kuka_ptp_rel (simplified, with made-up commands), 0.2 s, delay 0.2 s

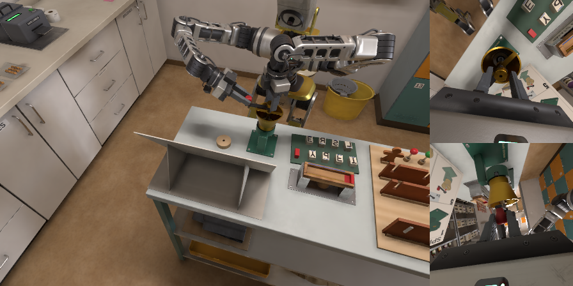R joints 115 38 -105 88 -16 61 -69, 444 -15 1098, -19 85 -49, -98 -21 0, 23. L joints 134 19 -110 85 131 -92 11, 421 65 1096, 0 0 -100, 75 67 0, 37. Torso joints 333. Base. Camera 1098 236 1713, -54 -32 -78, -49 87 -2

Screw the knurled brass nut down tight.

R: PTP_REL {A1 -0.04, A2 -0.06, A3 -0.01, A4 -0.07, A5 0.00, A6 0.01, A7 -0.01}
R: GRIP(0.0)
L: PTP_REL {A1 2.42, A2 -1.16, A3 -3.83, A4 0.01, A5 3.04, A6 2.00, A7 23.60}
